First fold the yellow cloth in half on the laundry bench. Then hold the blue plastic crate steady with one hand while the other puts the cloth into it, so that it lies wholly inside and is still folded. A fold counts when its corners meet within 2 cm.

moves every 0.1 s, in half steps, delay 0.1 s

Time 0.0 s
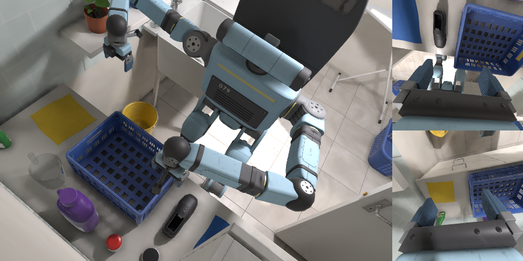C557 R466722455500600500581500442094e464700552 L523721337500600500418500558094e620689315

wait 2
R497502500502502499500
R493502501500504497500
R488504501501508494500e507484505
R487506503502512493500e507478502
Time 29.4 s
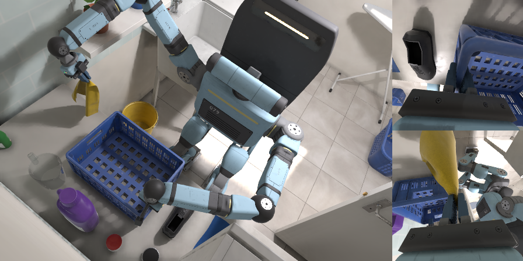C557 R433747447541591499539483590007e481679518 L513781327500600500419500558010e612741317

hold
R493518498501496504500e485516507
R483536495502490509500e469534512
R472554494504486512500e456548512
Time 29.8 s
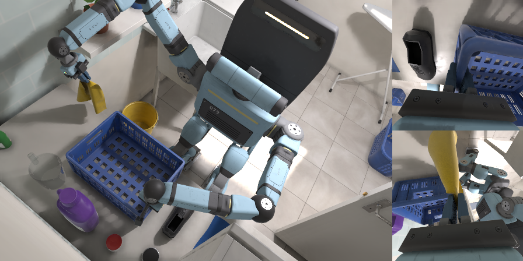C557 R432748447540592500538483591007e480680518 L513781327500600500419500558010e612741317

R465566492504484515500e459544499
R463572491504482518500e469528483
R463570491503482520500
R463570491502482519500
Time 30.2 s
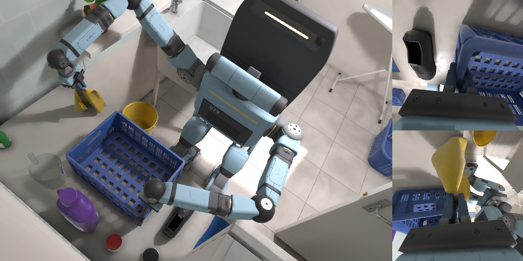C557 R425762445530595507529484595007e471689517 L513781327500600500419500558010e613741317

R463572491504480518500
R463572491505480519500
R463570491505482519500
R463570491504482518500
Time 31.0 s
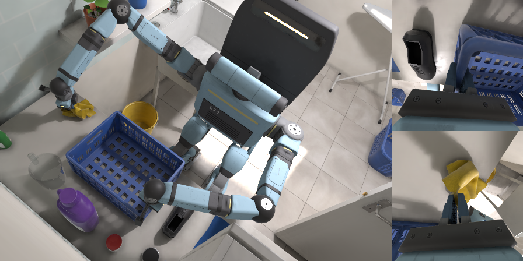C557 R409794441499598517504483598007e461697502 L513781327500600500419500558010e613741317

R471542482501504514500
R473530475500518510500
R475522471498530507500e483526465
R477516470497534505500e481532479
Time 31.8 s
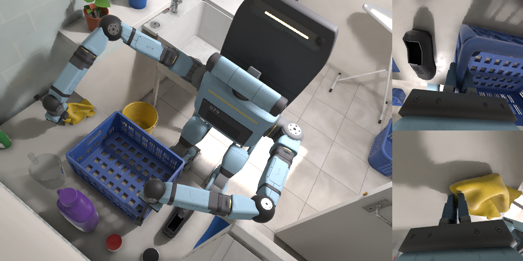C557 R397807431492598520536485592007e455706485 L513781327500600500419500558010e612741317

R483508472495534504500e488526481
R483508472497534502500e491524479
R486510473497534502500
R490508467492526503500
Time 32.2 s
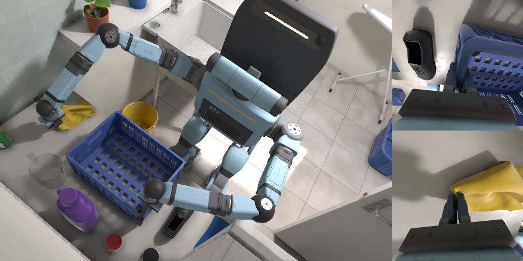C557 R393809424495598519560488579007e453712479 L513781327500600500419500558010e613741317

R496508460487516505500
R509508450479502506500
R520508441474488505500
R525506437472482507500
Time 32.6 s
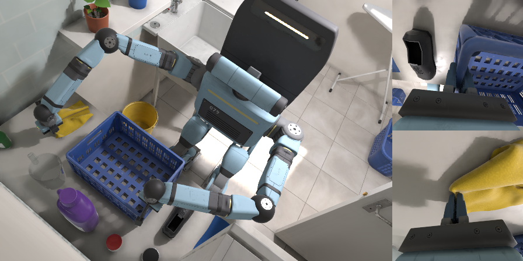C557 R393811415493599510570497571003e453714476 L513781327500600500419500558010e612741317

R526506439472482507500
R525504450475484504500
R517504466482488504500
R506500482490494503500
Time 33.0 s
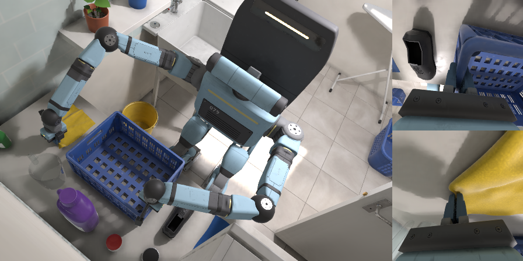C557 R399812402489599489560515579003e452714478 L513781327500600500419500558010e612741317

R502500496
hold
hold
hold
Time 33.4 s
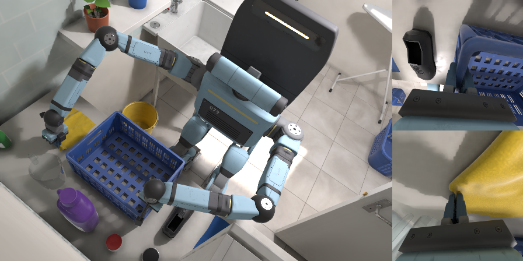C557 R400812400488598484558520579003e452714479 L513781327500600500419500558010e612741317

hold
R500500500500500500524
R499498498
R498496497
R496492495502500499525
R495480491502496499500
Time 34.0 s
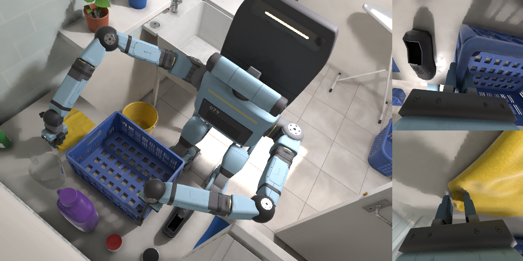C557 R399812400489598484558519579030e452714479 L513781327500600500419500558010e612741317

R494470489500492500506
R495462497501484502500e500496513
R498460504504476502500e499496521
R500468510506472501500
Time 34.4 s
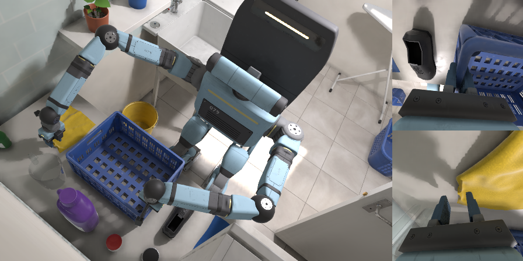C557 R398804399490598485550519585036e452713480 L513781327500600500419500558010e612741317

R501480512504474499500
R501490507502484499500
hold
hold
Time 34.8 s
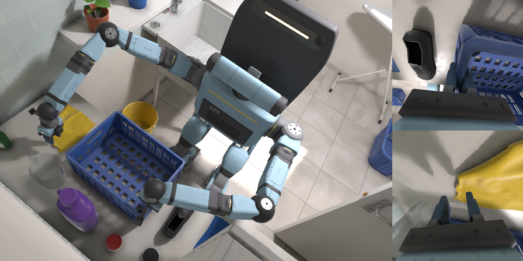C557 R399800401492599486536516592036e452713484 L513781327500600500419500558010e612741317

R500502500
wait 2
R501500502500498500500
R502502503501494502500
R501504507504486502500e503496498
R501506512504478502500e505492496
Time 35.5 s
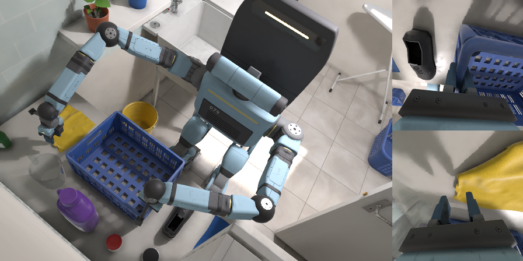C557 R399801401492599486534516593036e452713484 L513781327500600500419500558010e612741317

R502508516507470502500e504490499
R503508520508460504500e505488496
R504510525510454503500e508484497
R505510529510448503500e508484497
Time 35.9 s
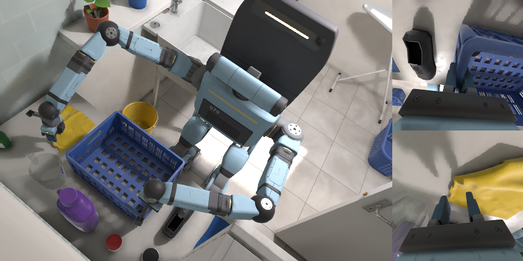C557 R399802405493599489511512599036e453711483 L513781327500600500419500558010e612741317

R504512535511444501500e507484499
R504510538510444500500e507484499
R503508536510444500500e509482498
R503508536508444501500e510482497
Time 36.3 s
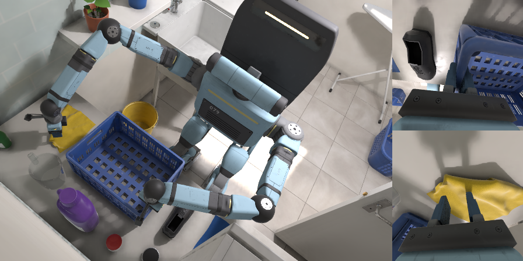C557 R400805412495600494469504595036e455707483 L513781327500600500419500558010e612741317

R503506536507448499500e510482500
R500504536509452498500e508486501
R500504533507458499500e507486499
R501504527504466499500e507488499
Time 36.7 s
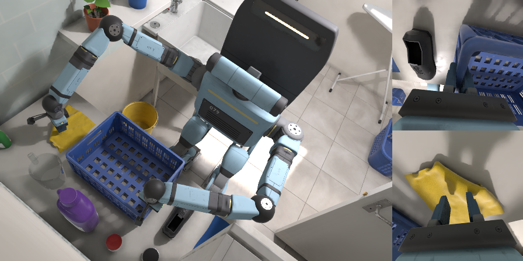C557 R401806420497600499434499575036e457704483 L513781327500600500419500558010e612741317

R500502520504474499500e506492498
R500502513504482499500e503494498
R501500507502490499500e502496499
hold
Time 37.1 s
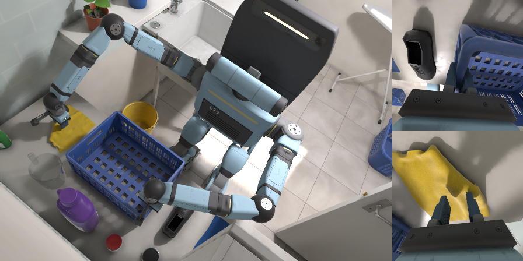C557 R401806425497600502420497559036e458701483 L513781327500600500419500558010e612741317

hold
hold
R500508497500498500500
R500516497500494500500e489518509
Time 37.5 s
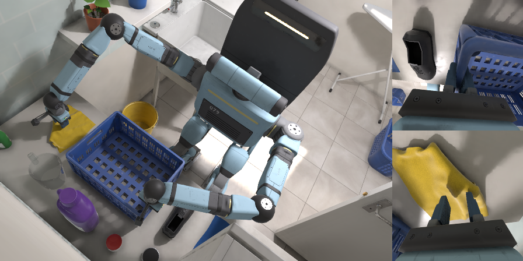C557 R401807425498600501419497558036e458701483 L513781327500600500419500558010e612741317

R500524497500492500500e484526515
R500528497500494500500e487524505
R502522496500496500500
R502514499
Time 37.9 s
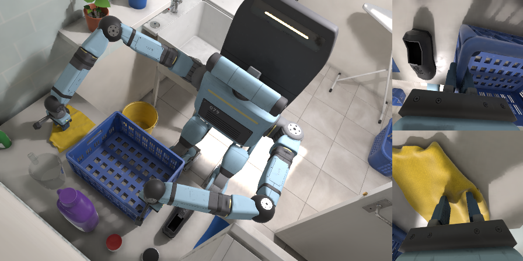C557 R401812424498600502416497554036e455706485 L513781327500600500419500558010e613741317

R500512500
R500512500
R500512500
R500508500
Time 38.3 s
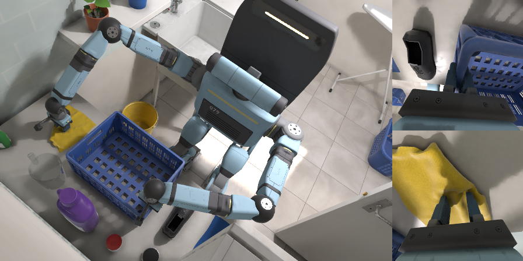C557 R401814424498600501416497553035e455707484 L513781327500600500419500558010e612741317

R500508500
R500508500502500499500
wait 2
R498508501502500503500
R498508501505500506500e499500496
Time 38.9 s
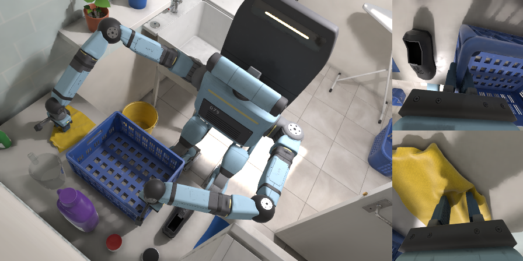C557 R401814424498600501416497553035e455708484 L513781327500600500419500558010e612741317

hold
hold
R500510500503500500492
hold
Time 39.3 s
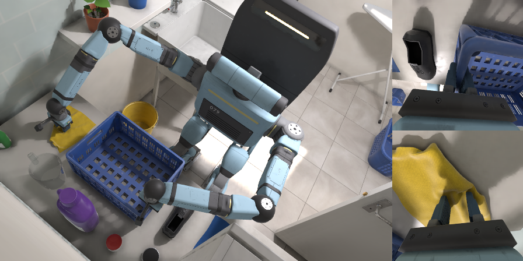C557 R401814424495600503416494553036e455707484 L513781327500600500418500558010e612741317

hold
hold
R500508503
hold
R500508503502500499493
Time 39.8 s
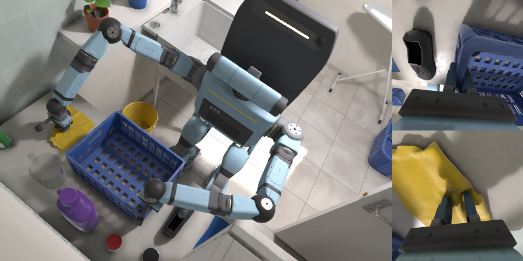C557 R401814424495600503415494553028e455707483 L513781327500600500418500558010e612741317

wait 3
R498508501
hold
hold
R500502503
R500496503501502502500
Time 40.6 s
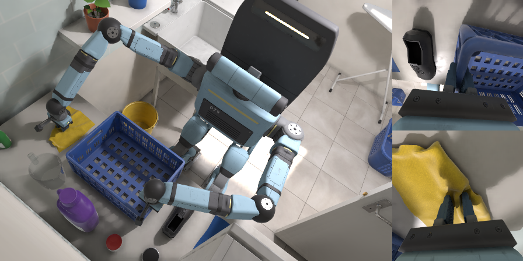C557 R401814424495600503415494553021e455707483 L513781327500600500418500558010e612741317

R498496501
hold
R500500500500500500490
R500500500500500500490
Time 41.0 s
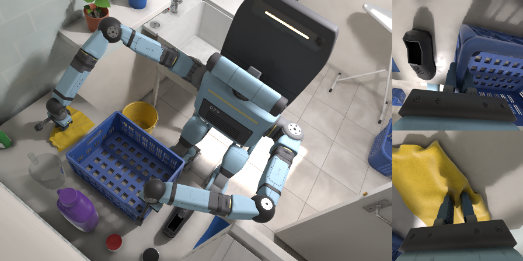C557 R401813424495600504416493554021e455706484 L513781327500600500419500558010e612741317

R500500500500500500490
R500500500500500500495
R500500500500500500495
hold
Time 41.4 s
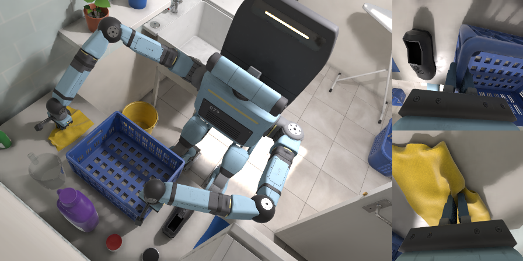C557 R401813425495600504416493554007e455706484 L513781327500600500419500558010e612741317

hold
hold
R497488510506498498500e499504511
R494472522513496497500e499502521
R493456536520494497500e507488515
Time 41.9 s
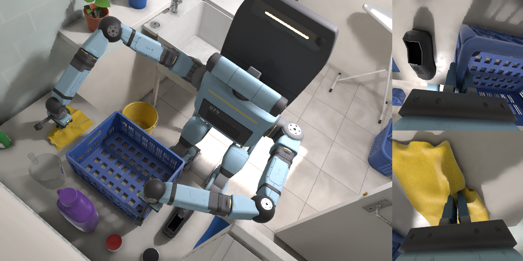C557 R401811426495600507415492552007e455706485 L513781327500600500419500558010e612741317

R491446543526494497500e508482514
R482448539522500503500e505488516
R476462531516506508500e506490508
R484482518
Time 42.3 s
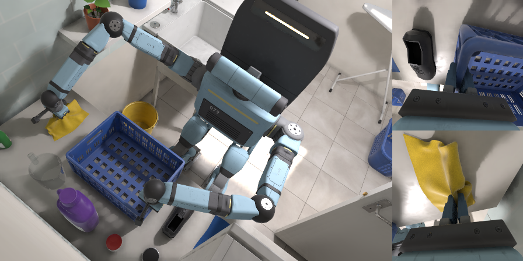C557 R398800435494597523415484549006e456704489 L513781327500600500419500558010e612741317

R495494504502502503500
hold
R500500500
hold
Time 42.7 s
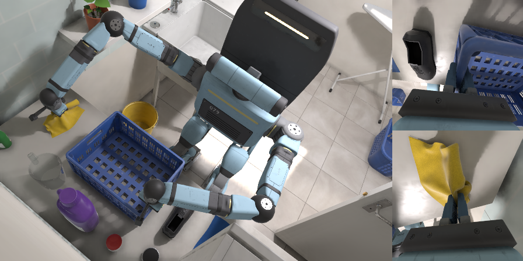C557 R396799436492597525416480550006e457703489 L513781327500600500419500558010e612741317

hold
hold
R481496505500510510500e498504507
R465492510499520521500e495508514
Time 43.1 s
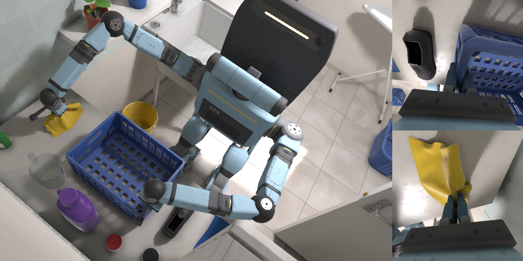C557 R396799436492596525417479551006e457703489 L513781327500600500419500558010e612741317

R469492506497522525500e502498506
R485492497496518524500
R517492479493502511500
R546498464490486497500
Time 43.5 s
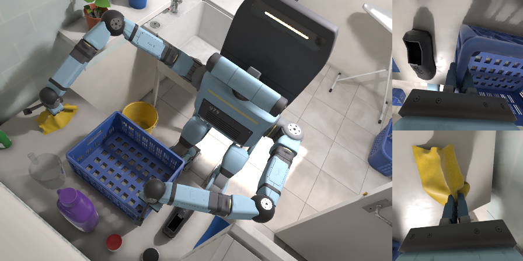C557 R391797436479595524429468563006e457702490 L513781327500600500419500558010e612741317

R560500460491482492500
R565502457491482492500
R562510456492482493500
R559522456493484495500e492510503
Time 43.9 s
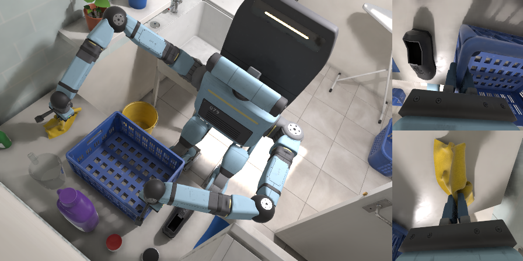C557 R405797427481597515420476554006e459699492 L513781327500600500419500558010e612741317

R554534458495486497500e486524501
R549544462497488500500e488520481
R546548461498488501500
R543546461498488501500e489518470
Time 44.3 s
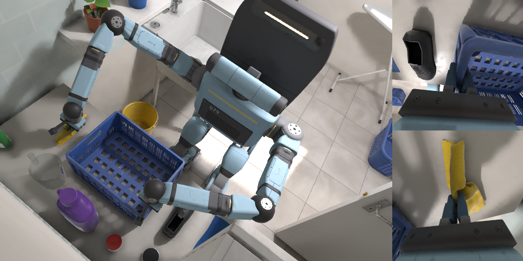C557 R417805418481598510414478546006e457702490 L513781327500600500419500558010e613741317

R535538470500492500500e485528487
R525526480499494498500
R514514489
hold
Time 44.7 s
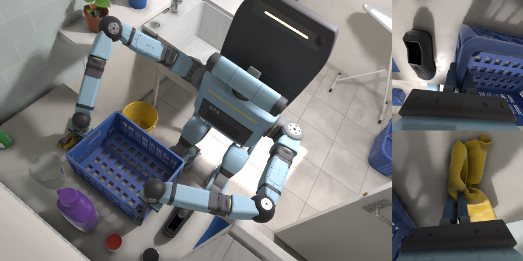C557 R424812412481598509411479541006e455707485 L513781327500600500419500558010e613741317

hold
hold
R496486501499502498500
R492472503498506497500
R488456504498508494500
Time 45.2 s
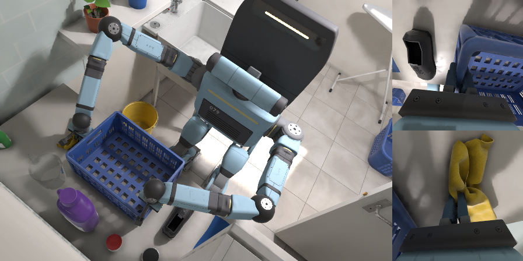C557 R423811412481598508411479542006e455706486 L513781327500600500419500558010e612741317

R485444504499510493500
R484440505499510493500
R483440508499510493500
R485442510498508494500
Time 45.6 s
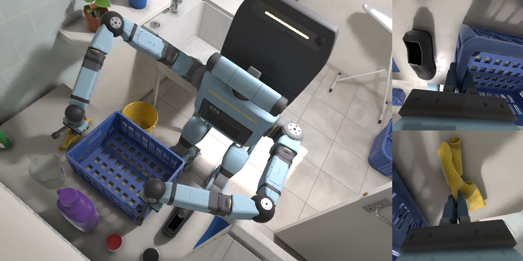C557 R420800413486599508414484548006e456704491 L513781327500600500419500558010e612741317

R483440508496508495500
R482440509498508497500
R483442511499506498500
R483442511498504497500e507494522
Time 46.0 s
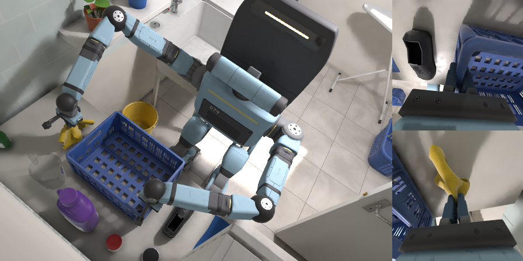C557 R417786415491599506416489554006e458701497 L513781327500600500419500558010e612741317

R482442509498506497500e505496519
R486454508
R491466505500502500500
R495484504
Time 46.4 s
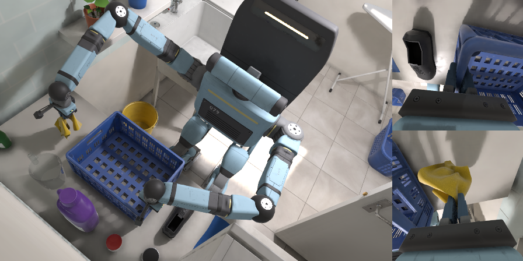C557 R413774417493600505418491557006e459700501 L513781327500600500419500558010e612741317

hold
hold
hold
hold
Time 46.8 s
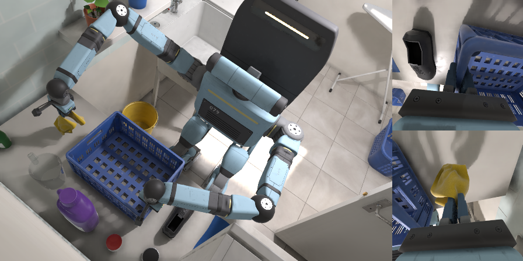C557 R412772418493600505419491557006e460699501 L513781327500600500419500558010e612741317

hold
hold
hold
hold
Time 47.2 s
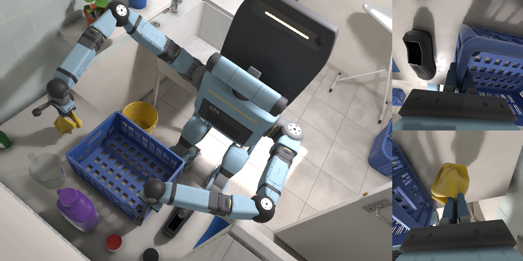C557 R412772418493600505419491557006e460699501 L513781327500600500419500558010e612741317

hold
hold
hold
hold
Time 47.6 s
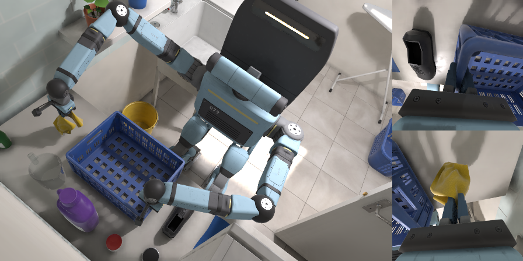C557 R412772418493600505419491557006e460699501 L513781327500600500419500558010e612741317

hold
hold
hold
hold
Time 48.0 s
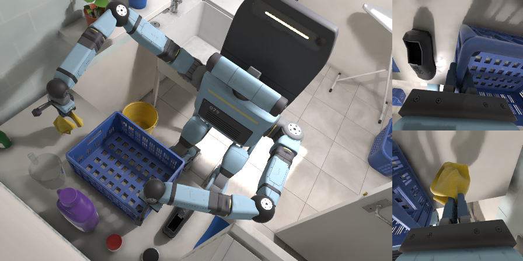C557 R412772418493600505419491557006e460699501 L513781327500600500419500558010e612741317

hold
hold
hold
hold
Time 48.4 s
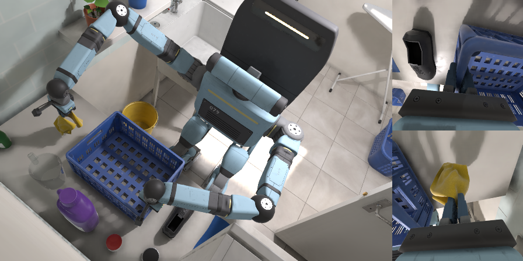C557 R412772418493600505419491557006e460699501 L513781327500600500419500558010e612741317

hold
hold
hold
hold
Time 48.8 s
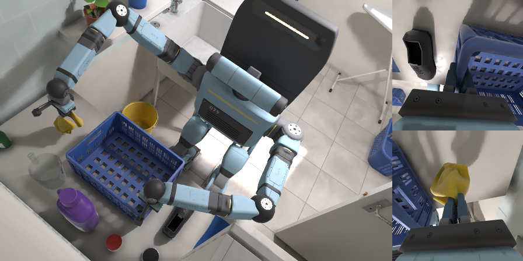C557 R412772418493600505419491557006e460699501 L513781327500600500419500558010e612741317

hold
hold
hold
hold
hold
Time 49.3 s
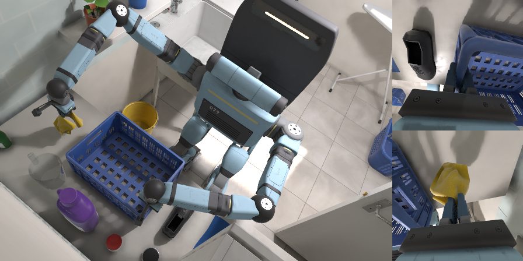C557 R412772418493600505419491557006e460699501 L513781327500600500419500558010e612741317

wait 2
R503494495502500503500 L500502500500500500540
R509488488505500506500
R514482482507500509500
R517478479510500513500 L500496500
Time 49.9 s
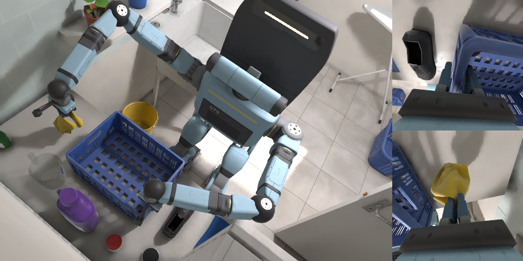C557 R413771416490599507419488557006e461698500 L513782327500600500419500558037e612741317

R520474477510500515500e511482476 L500484500
R518474478510500515500e503494485 L500470500
R513482485509500511500e500498487 L500452500
R511488489506500508500e500500490 L498444501
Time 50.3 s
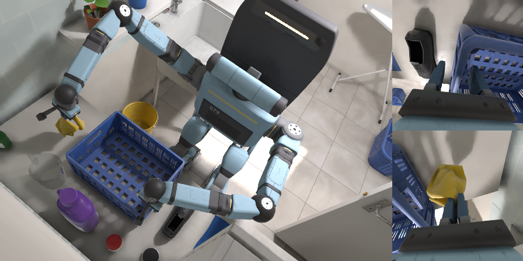C557 R417765411480597514421475556006e463694495 L513778326500600500419500558050e612740317

R507494492 L500462500
L500488500
hold
hold
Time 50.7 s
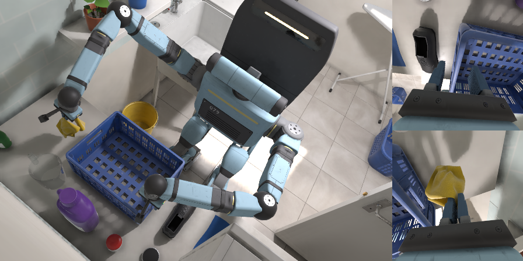C557 R419763410476596517422471555006e463694493 L513770327500600500419500558050e612736318

hold
R501498502 L500498500
R500494500e500494500 L500494500e500492500
R500486500e499486498 L500486500e500484500
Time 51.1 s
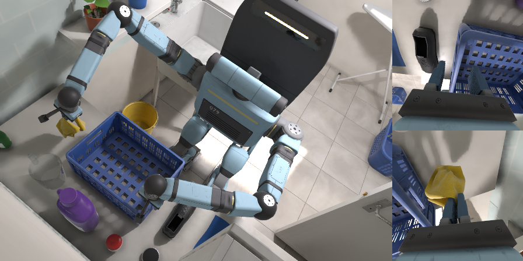C557 R419763410476596517422471555006e463694493 L513770326500600500419500558050e612736318

R500478500e499476498 L500478500e500476500
R501470502e500470500 L501470502e500470500
R500464500e500464500 L501464502e500464500
R500456500e500460500 L500456500e500460500
